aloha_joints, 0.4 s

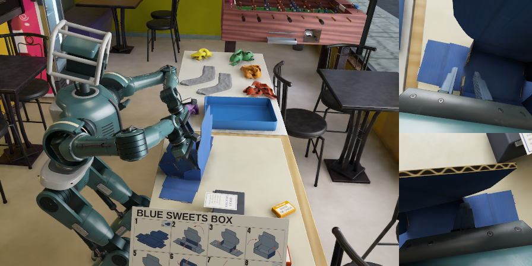R joints 114 23 -111 113 -103 72 -83, 468 -56 86, 46 -2 -89, -7 -100 -1, 0. L joints 87 52 -80 133 66 -90 76, 421 165 96, 48 -3 -88, -6 -100 0, 36. Torso joints 274. Base. Camera 626 -1171 964, -10 84 -54, 99 14 3
[1.519, 0.914, -1.402, 2.327, 1.147, -1.567, 1.330, 0.33, 1.983, 0.402, -1.941, 1.975, -1.791, 1.258, -1.450, 0.00, 0.274, 0.000, 0.000, 0.000]

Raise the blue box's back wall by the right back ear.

[1.398, 0.947, -1.493, 2.413, 0.832, -1.489, 1.410, 0.33, 1.970, 0.399, -1.940, 1.956, -1.752, 1.253, -1.485, 0.00, 0.273, 0.000, 0.000, 0.000]
